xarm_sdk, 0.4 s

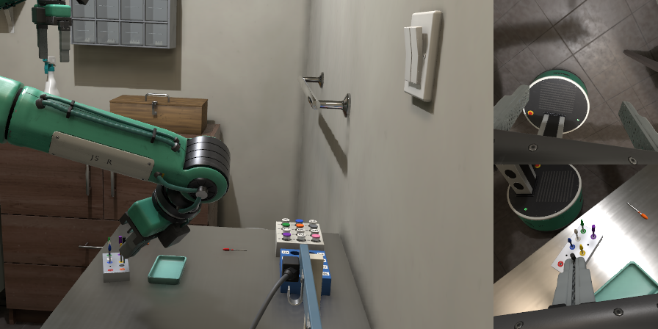R 396 -717 50, -16 66 -73, 97 23 0, 1. L 574 -71 306, 0 0 -100, 0 -100 0, 110. Camera -43 -1442 392, 67 71 -23, 73 -68 4
right.set_servo_cartesian([396.2, -717.4, 49.6, 180.0, -42.8, 103.6])
right.set_gripper_position(8)
left.set_servo_cartesian([573.8, -71.3, 306.3, -179.9, 0.1, 0.0])
left.set_gripper_position(850)

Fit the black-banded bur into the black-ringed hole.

right.set_servo_cartesian([394.8, -712.8, 47.9, 180.0, -42.8, 103.6])
right.set_gripper_position(0)
left.set_servo_cartesian([573.7, -71.3, 306.3, -179.9, 0.1, 0.0])
